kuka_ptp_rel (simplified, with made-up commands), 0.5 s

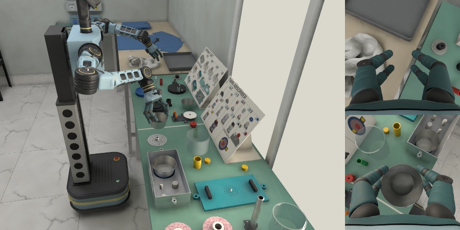R joints 55 97 -66 135 -131 87 14, 386 -456 167, 29 -51 -81, -87 -50 0, 56, tips 19 -36 131, 19 36 131, -19 52 131, -19 -55 130. L joints 49 83 -61 110 -128 61 -29, 520 451 133, 52 23 -82, 41 -91 0, 37, tips 19 26 131, 19 -27 132, -19 -26 131, -19 27 132. Torso joints 724. Base. Camera 199 -1550 885, 19 82 -54, 98 -20 3

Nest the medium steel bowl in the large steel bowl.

R: PTP_REL {A1 0.02, A2 -0.22, A3 0.07, A4 0.00, A5 -0.03, A6 0.27, A7 0.04}
R: GRIP(54.7)
L: PTP_REL {A1 -0.03, A2 -0.04, A3 -0.02, A4 -0.22, A5 0.08, A6 -0.15, A7 -0.14}
L: GRIP(36.9)
SET_base({forward -1.0, left -135.7, turn_left -0.12})
